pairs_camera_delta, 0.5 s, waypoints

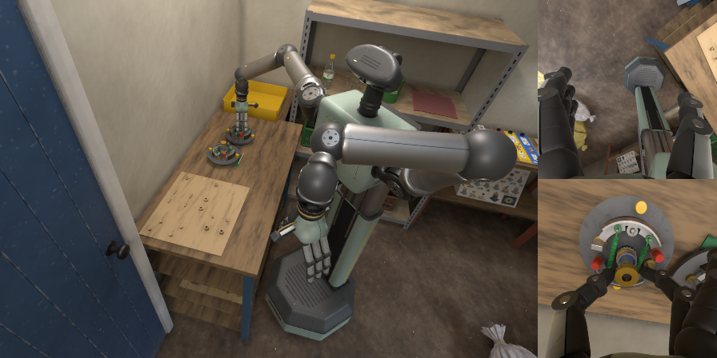R -164 -338 1781, -8 72 69, 9 69 -71, 32, tips 0 -26 145, 23 95 135, 0 24 146, -23 94 135. L 75 171 733, -8 71 70, -52 -63 58, 126, tips 0 76 145, 23 -74 147, 0 -74 147, -23 -74 147. Base. Camera 1135, 8 -71 -70

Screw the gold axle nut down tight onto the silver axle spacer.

R: position x=+0 y=-1 z=+1 rotation rx=+4.9 ry=-48.0 rz=-46.9 grip=+1 thumb thumb_x=+0 thumb_y=-1 thumb_z=+0 index index_x=+0 index_y=+8 index_z=-7 middle middle_x=+0 middle_y=+0 middle_z=+0 ring ring_x=+0 ring_y=+7 ring_z=-6 | L: position x=+0 y=+0 z=+0 | base forward=+0 left=+0 turn_left=+0.0
